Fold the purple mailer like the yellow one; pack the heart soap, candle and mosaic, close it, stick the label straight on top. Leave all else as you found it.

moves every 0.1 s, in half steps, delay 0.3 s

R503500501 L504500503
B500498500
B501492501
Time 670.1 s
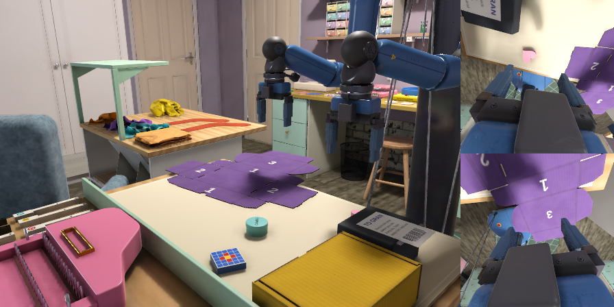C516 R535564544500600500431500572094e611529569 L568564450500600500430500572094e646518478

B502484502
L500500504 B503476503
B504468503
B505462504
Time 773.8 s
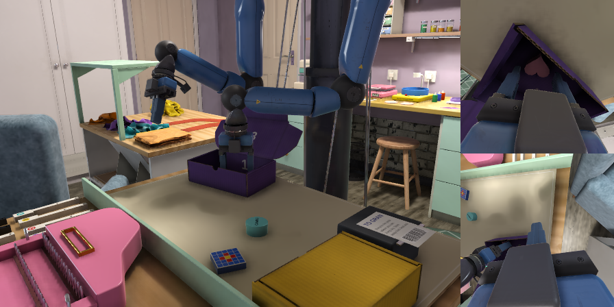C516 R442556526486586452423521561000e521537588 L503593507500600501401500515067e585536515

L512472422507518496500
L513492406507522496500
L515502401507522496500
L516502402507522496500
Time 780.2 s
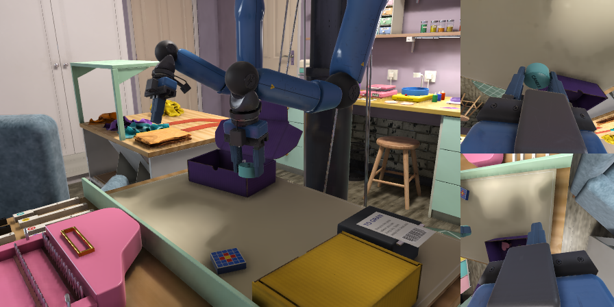C516 R442556526486586452423521561000e521537588 L509577468505599512417497555049e577533502

L492500605504492498500
L492500605504492496500
L492502605504492494500
L491502603504492494500
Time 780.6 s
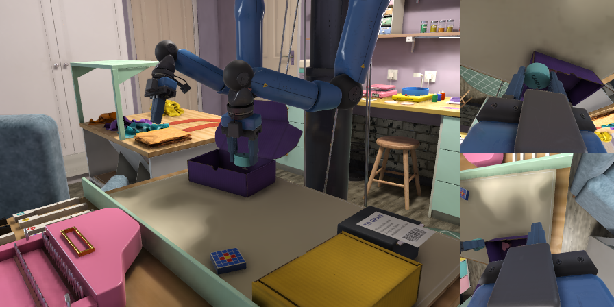C516 R442556526486586452423521561000e521537588 L507577488504599515413496550049e581535509

L493500602504492494500
L493504598503492496500
L496522567
L497538535502498499500
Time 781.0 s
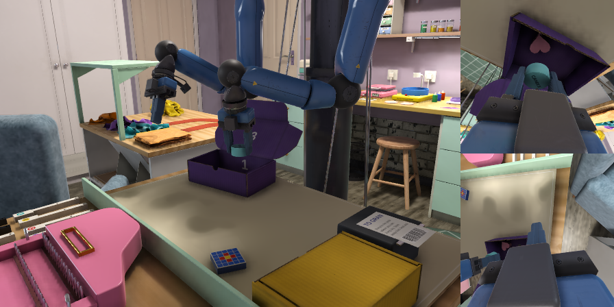C516 R442556526486586452423521561000e521537588 L505577513508598517410500544049e582535513

L499528512
L501510502
hold
L502500504
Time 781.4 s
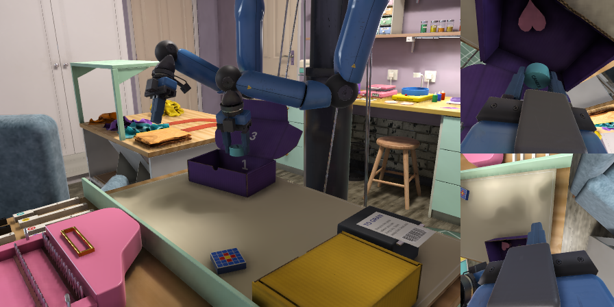C516 R442556526486586451423521561000e521537588 L504582525509598518409501541049e581535516

L502504504
L501520502
L500540500
L500554500
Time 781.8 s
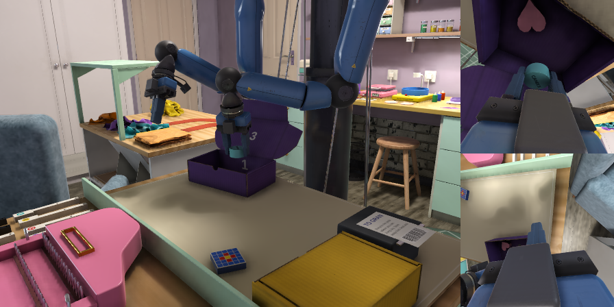C516 R442556526486586452423521561000e521537588 L504583525509598519409500541049e581535516

L502560499
L503548501
L503534501
L501526502
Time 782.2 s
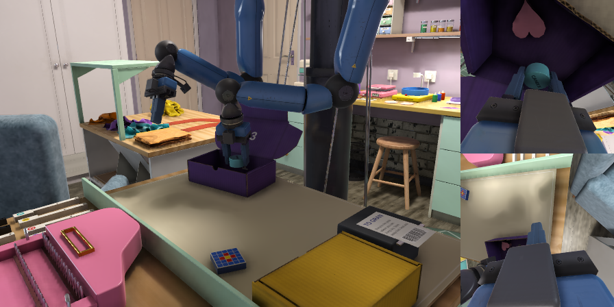C516 R442556526486586452423521561000e521537588 L504592525509598519409501541049e581535516

L501524502498500501513
L501514502
hold
hold
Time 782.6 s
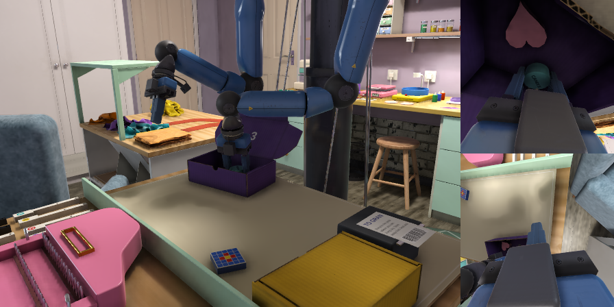C516 R442556526486586452423521561000e521537588 L504600525509598519409501541049e581535516

hold
hold
hold
hold
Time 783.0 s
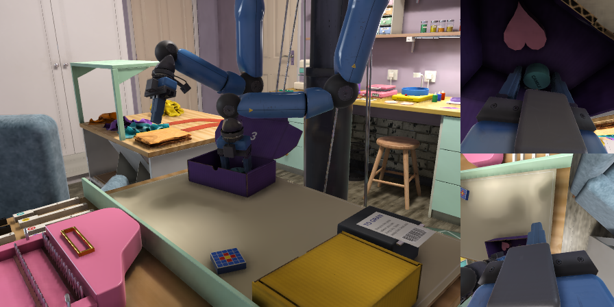C516 R442556526486586452423521561000e521537588 L504601525509598518409501541062e581535516

L502474504
L502444504
L503420501
L503410496500502500513
L499426467498508501500
L495452433496514504500
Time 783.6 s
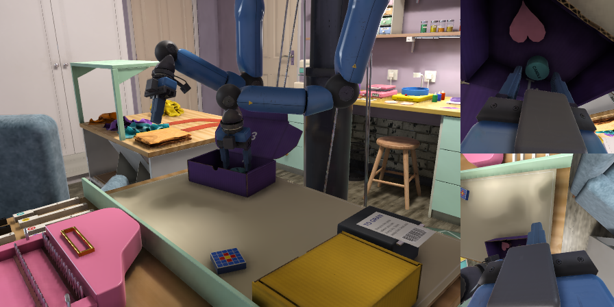C516 R442556526486586452423521561000e521537588 L504594525508598518409500541062e582535516

L495476409494518505500
L494494398494520505500
L494502394494522505500
L494504395492522506500
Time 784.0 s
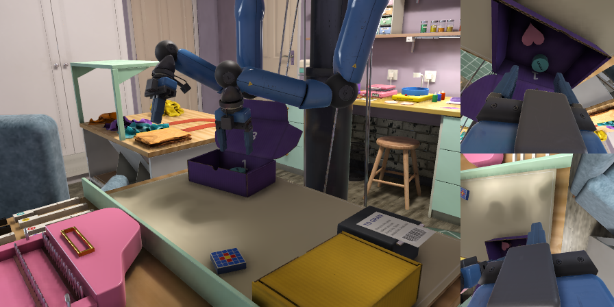C516 R442556526486586451423521561000e521537588 L503578514507599516412499547075e580535515

L494502395491522509500
L494502395493522508500
L494502395492522506500
L493502396491522509500
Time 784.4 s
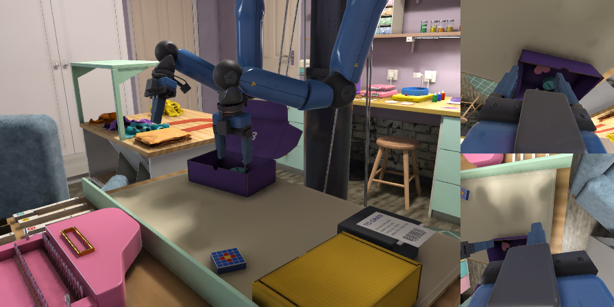C516 R442556526486586452423521561000e521537588 L501578491504599510421497561075e577534510

L492502394491522509500
L494502395492522506500
L494500395492522506500
L494500395491522509500
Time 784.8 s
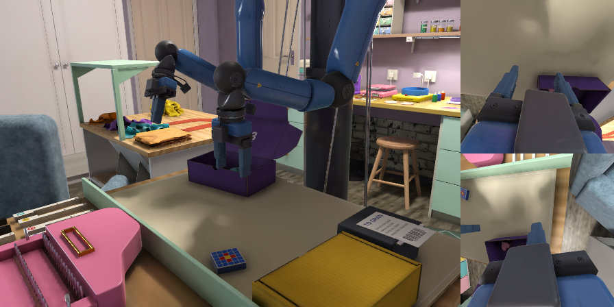C516 R442556526486586452423521561000e521537588 L499578467499600505433496574075e574532503

L494500398491522509500
L494500398493522508500
L494500398493522508500
L494500398493522508500
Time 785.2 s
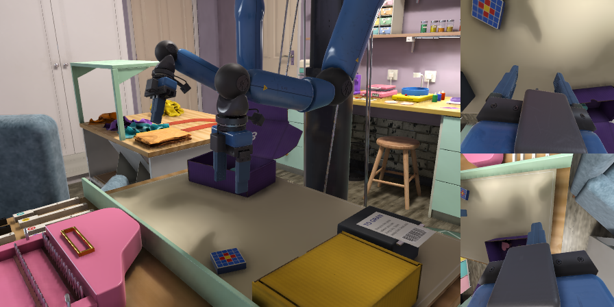C516 R442556526486586451423521561000e521537588 L497578446495600501445497583075e569529494

L495500402492520506500
L497502410492518506500
L497518436494514505500
L498528465496508504500
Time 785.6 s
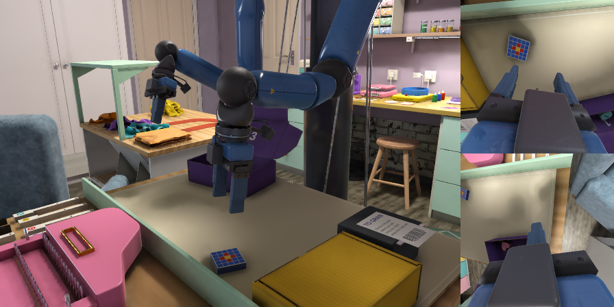C516 R442556526486586452423521561000e521537588 L495578420488599497462498592075e564522482

L500518487
L503504501
hold
hold
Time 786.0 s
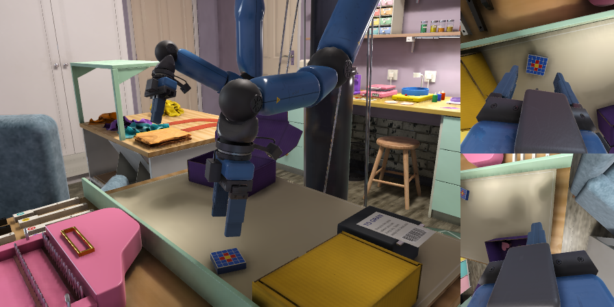C516 R442556526486586452423521561000e521537588 L494582406485599495470500596075e560515472

R502502504 L502496504
R502512504e474510488 L501506502e474474471
R502528504e474526488 L502520504e474490471
R501536502e473536487 L503532505e475500472
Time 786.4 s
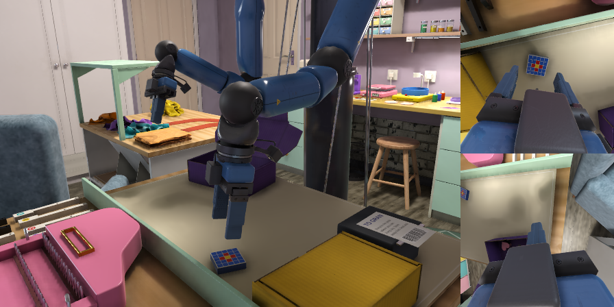C516 R442556526486586452423521561000e521537588 L494583407485599495470500595075e560515472

R501534502e471534488 L503532505e474498471
R501522502e473522487 L504518504e474486471
Re474508488 Le475472472
hold
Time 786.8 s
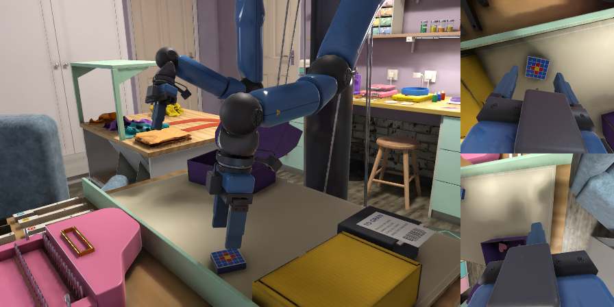C516 R442562526486586452423521561000e521542588 L494589407485599495470501595075e560519472

hold
hold
R502502504
L501504502
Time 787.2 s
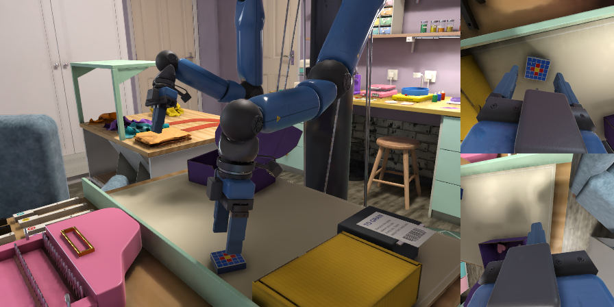C516 R442564526486586451423521561000e521544587 L495591407485599495470500595075e560522472

L502516504501502502500
L502522504499502503500
L500522500
L497518499
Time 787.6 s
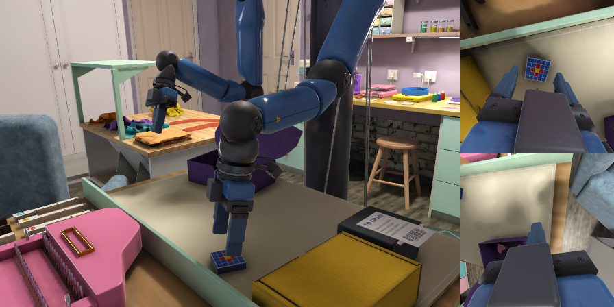C516 R442564526486586452423521561000e521544588 L494592407485599495471500596075e560522472

L497512499
L499502498496500504500
L498490496
hold
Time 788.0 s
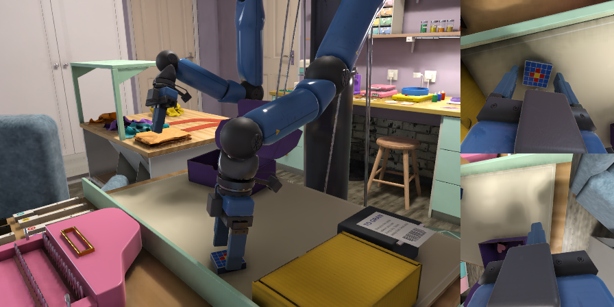C516 R442564526486586452423521561000e521544588 L494599407485599496471499596075e558520470

L496476496
L496476497496500504497
L496476496
hold
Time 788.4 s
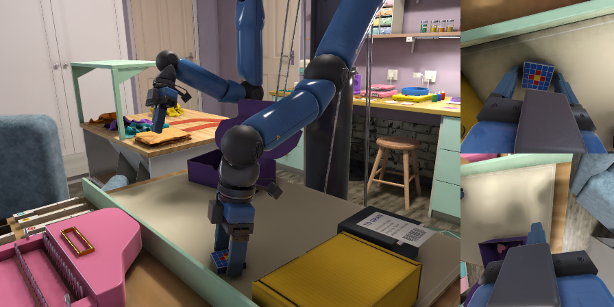C516 R442564526486586452423521561000e521544588 L495602407485599496471499596075e558519469

hold
L496476496494500505497
hold
L496476496496500504497
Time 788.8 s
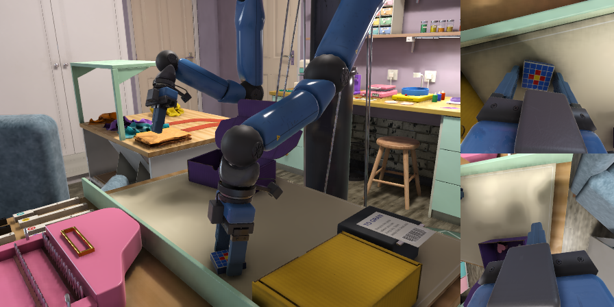C516 R442564526486586452423521561000e521544588 L495602407485599497471499596072e558519469

hold
L496478496495500503497
L496478496
L496476496496500504497
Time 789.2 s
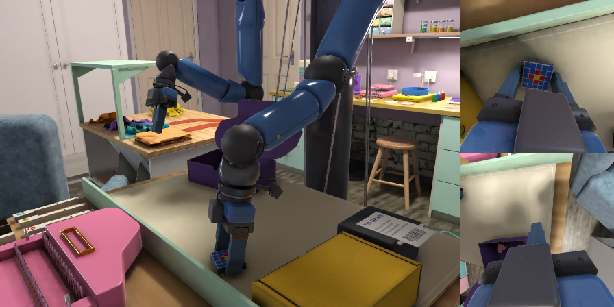C516 R442564526486586452423521561000e521544588 L495602407485599496471499596066e558519469

hold
L496476496496500504497
hold
L496476496494500505497
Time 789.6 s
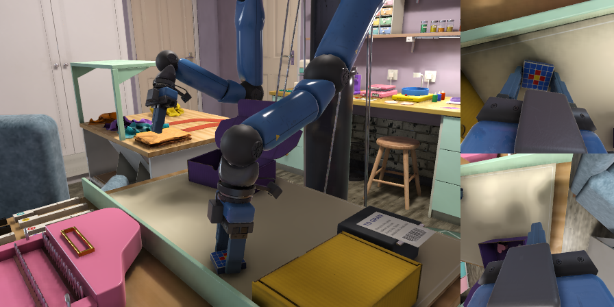C516 R442564526486586452423521561000e521544588 L495602407485599496471499596060e558519469

hold
L496478496496500504497
hold
L496466496
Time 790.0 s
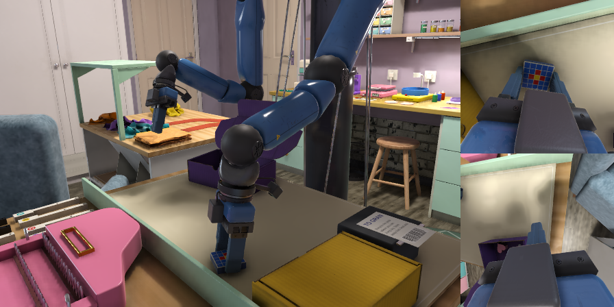C516 R442564526486586452423521561000e521544588 L495602407485599496471500596057e558519469

L499446498497500504500
L501426502498500501500
L501404502498500501500
L496402515
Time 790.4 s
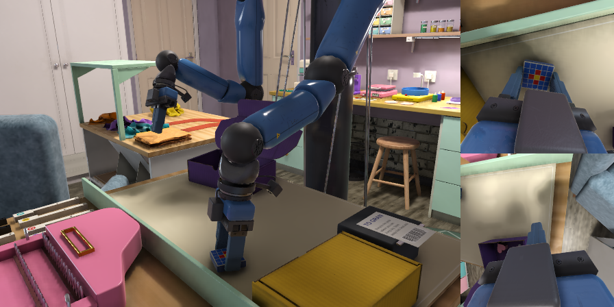C516 R442564526486586452423521561000e521544588 L495600407485599496471499596056e558520470

L494420541498496501500
L494454572500494500500
L493484593500492500500
L491498603500492500500
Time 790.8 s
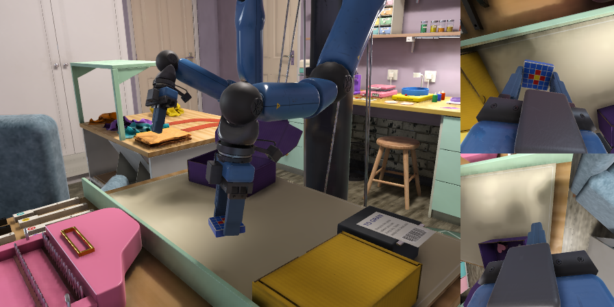C516 R442564526486586452423521561000e521544588 L494581410485599495471500596056e561523473

L491502607500492500500
L492502605502492499500
L492502605502492499500
L492502605501492502500
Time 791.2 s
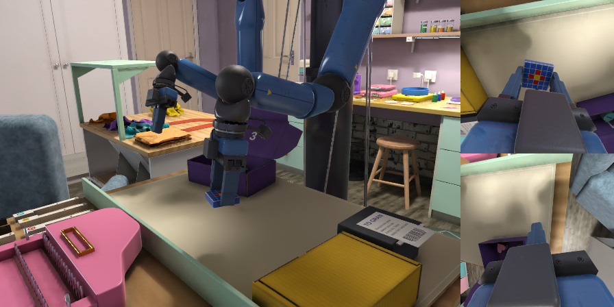C516 R442564526486586452423521561000e521544588 L492577430485599494465501594056e564531485

L492502605501492502500
L492500605500490500500
L491500603500490500500
L493502602502492499500
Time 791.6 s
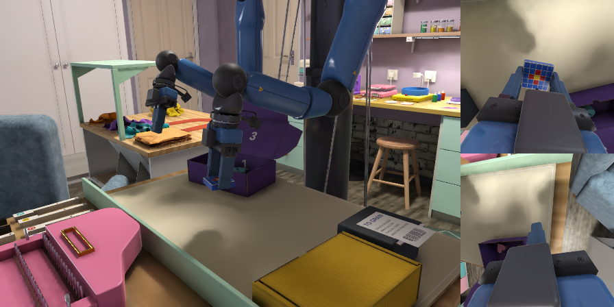C516 R442564526486586452423521561000e521544588 L490577452485599493459500591056e569537497

L494502604502492499500
L492500605500492500500
L491500603500492500500
L491502603501492502500
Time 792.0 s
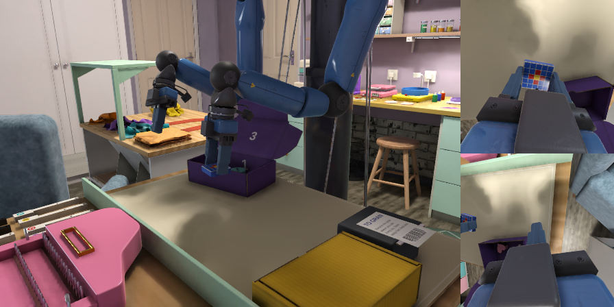C516 R442564526486586452423521561000e521544588 L488577475486599492452500588056e572539506

L492502605501492502500
L492500605502492499500
L493500602502492499500
L495512583500494500500
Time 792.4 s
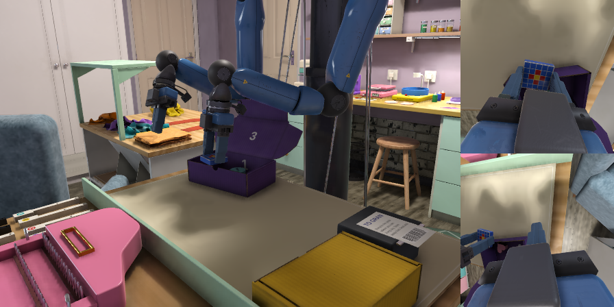C516 R442564526486586452423521561000e521544588 L486577498486599491446500584056e574540513

L496532551500496500500
L499534525
L502520508
hold
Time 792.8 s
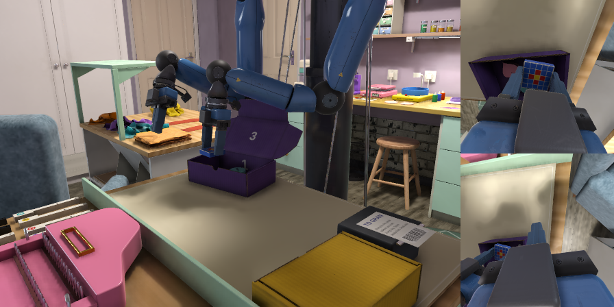C516 R442564526486586452423521561000e521544588 L484579517487599490442501581056e572540518

hold
hold
L502520504
L502540504
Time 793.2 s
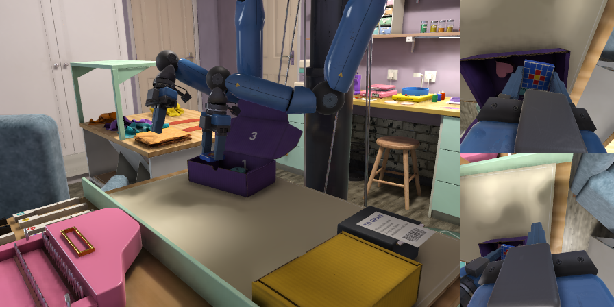C516 R442564526486586452423521561000e521544588 L484583519487599491441500581056e573540519

L504554503
L504558503
L504550503
L504534503
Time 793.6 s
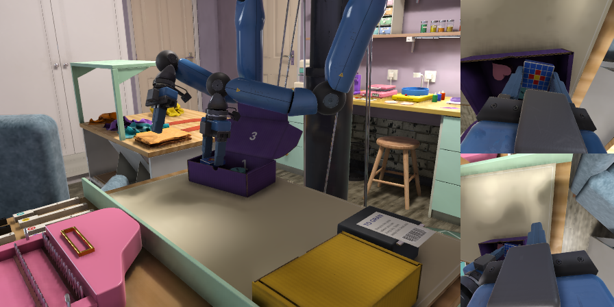C516 R442564526486586452423521561000e521544588 L484589519487599491442500581056e573540519

L504526503
L503524501500500500510
L501516502
hold
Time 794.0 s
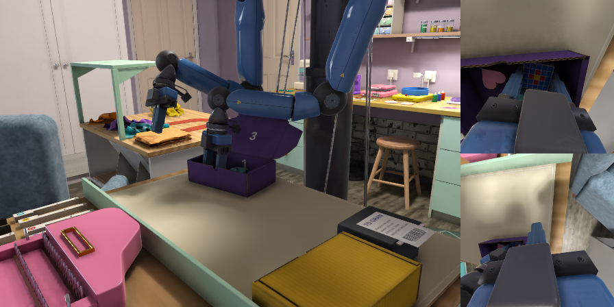C516 R442564526486586452423521561000e521544588 L485599519487599491442500581056e574540519

hold
hold
hold
R502498504 L504496503
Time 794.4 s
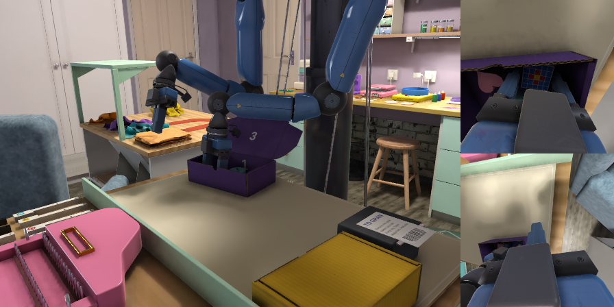C516 R442564526486586452423521561000e521544588 L484601519487599491441500581066e574540519

R502488504e474488488 L504486503e484484495
R501474502e474472488 L501474502e482466496
R501462502e474460488 L501462502e481454494
R502452504e471458488 L503452501e482452496
R502450504e470458486 L504450503e482454496
R501456502e471460488 L502458504e481454494
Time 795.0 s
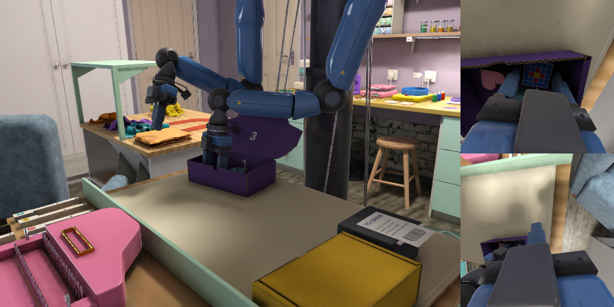C516 R442561526486586452423521561000e521541587 L485599519487599491442500581066e574538519

R501462502e474460488 L501464502e479454495
R502462504e474460488 L501460502e479454495
R502462504e474460488 L503460501e481454494
R502464504e474460488 L504464503e481454494
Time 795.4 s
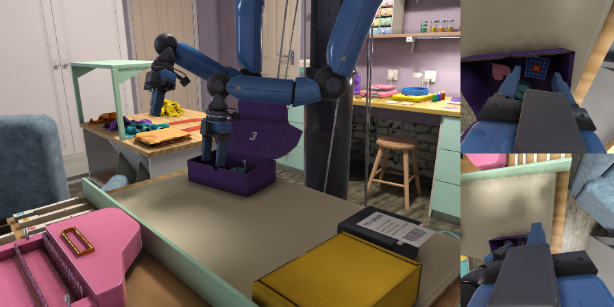C516 R442550526486586452423521561000e520532587 L485587519487599491442500581066e574528519

R504462503e474460488 L502462504e479454495
R502462504e473460487 L502460504e479454495
R502464504e471460488 L501462502e479454495
R501470502e474460488 L503470501e479454495
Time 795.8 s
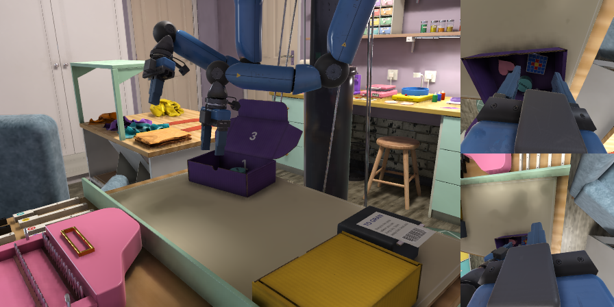C516 R442541526486586452423521561000e520523587 L484578519487599491441500581066e574519519

R501482502e477466489 L503482501e479460495
hold
L502500504
hold
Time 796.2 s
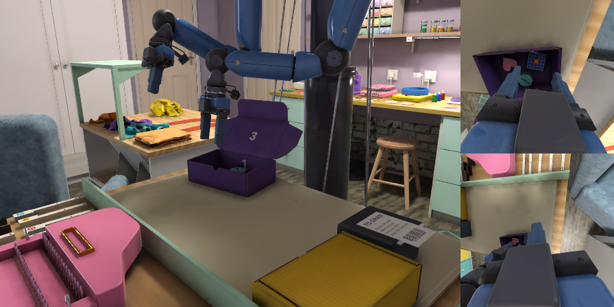C516 R442532526486586452423521561000e521514587 L484570519487599491442500581066e574511519

R502500504
hold
R505504502499502498540 L506500495501498502476
R509514496500510496540 L519498475504490503500
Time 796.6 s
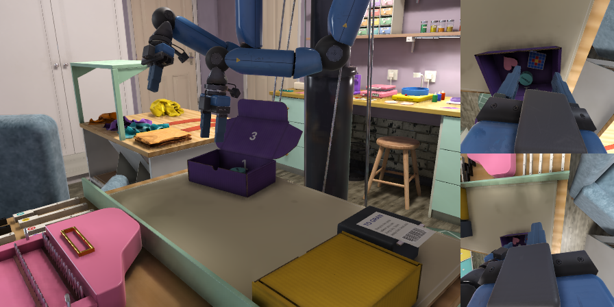C516 R442532526486586452423521561000e521512588 L484569519487599491442500581066e574509519

R514524488502518490540 L530496453506482504500
R520532481501524484540 L541494435508476503500
R521536476500528482540 L549494424509470504500
R521538476501530484530 L552494420509468504500
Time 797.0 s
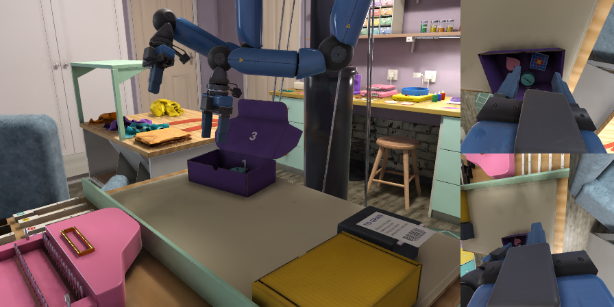C516 R443534525486587452427523565000e522512588 L487569515487599492437498578065e577509518

R522538478502530481500 L552494420509468504500
R523538479502530481500 L550492421509468504500
R522538478500530482500 L548492422509468504500
R522538478500528482500 L548494422509468504500
